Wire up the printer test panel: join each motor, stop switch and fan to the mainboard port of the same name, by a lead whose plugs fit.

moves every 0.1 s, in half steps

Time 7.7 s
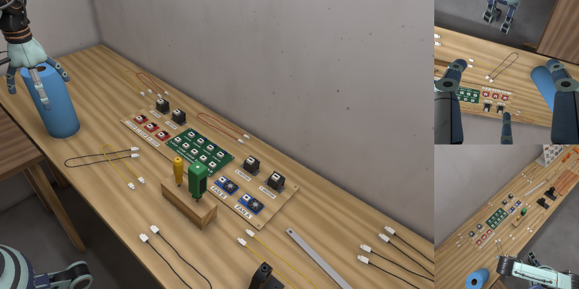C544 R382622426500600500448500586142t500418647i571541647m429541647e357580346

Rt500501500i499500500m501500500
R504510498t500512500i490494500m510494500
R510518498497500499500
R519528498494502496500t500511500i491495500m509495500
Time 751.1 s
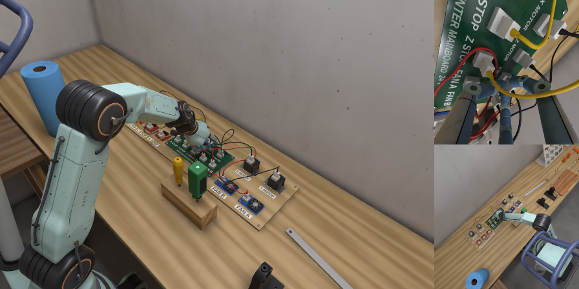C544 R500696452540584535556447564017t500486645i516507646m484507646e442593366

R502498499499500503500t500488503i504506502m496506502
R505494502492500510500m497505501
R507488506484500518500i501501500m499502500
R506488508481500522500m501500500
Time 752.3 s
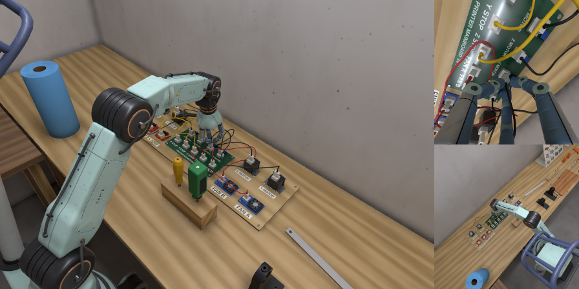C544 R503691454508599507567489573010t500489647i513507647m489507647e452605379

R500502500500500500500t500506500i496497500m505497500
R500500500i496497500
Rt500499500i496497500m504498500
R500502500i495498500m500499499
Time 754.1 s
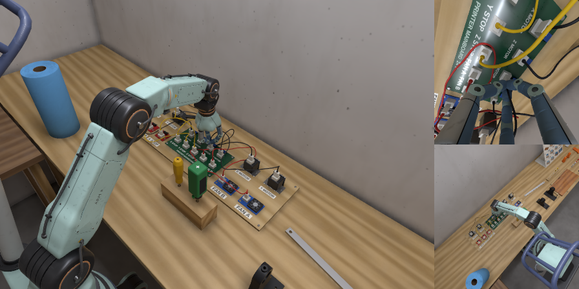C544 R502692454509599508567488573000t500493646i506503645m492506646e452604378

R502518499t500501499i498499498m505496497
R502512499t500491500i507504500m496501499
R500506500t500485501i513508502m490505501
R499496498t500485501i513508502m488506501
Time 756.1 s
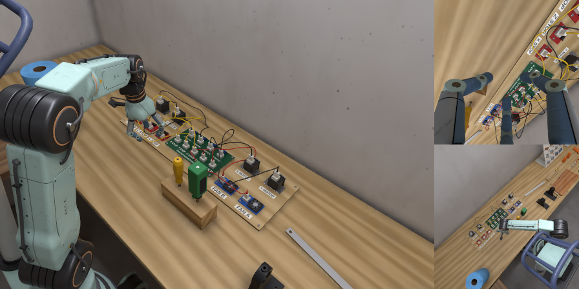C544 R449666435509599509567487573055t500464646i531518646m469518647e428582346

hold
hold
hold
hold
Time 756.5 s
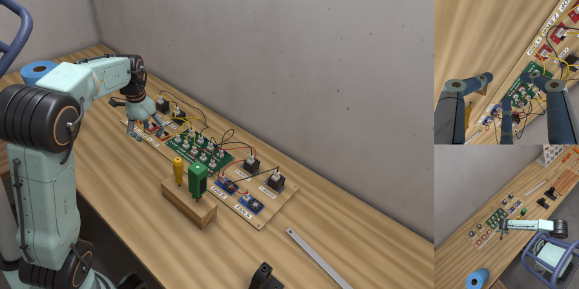C544 R449666435509599509567487573055t500464646i531518646m469518647e429582346

hold
hold
hold
hold
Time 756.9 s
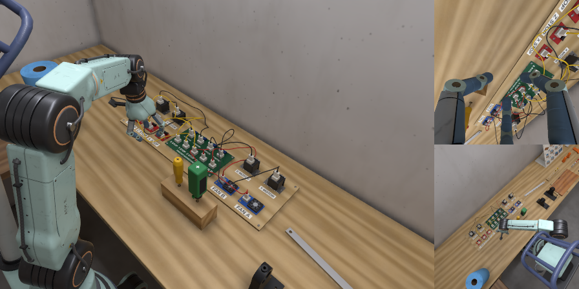C544 R449666435509599509567488573055t500464646i531518646m469518647e429582346

done
